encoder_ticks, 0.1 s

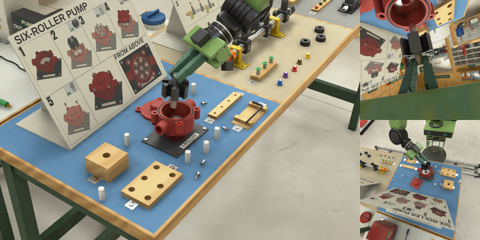R joints 10 31 121 83 59 -148, 774 78 173, 30 81 -50, -94 35 0, 15. Torso joints 586. Camera 178 902 795, 46 -66 -59, -82 -58 1
2167,2405,3428,2997,2719,362,15,586

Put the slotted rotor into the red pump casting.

2162,2407,3438,3015,2690,354,7,586
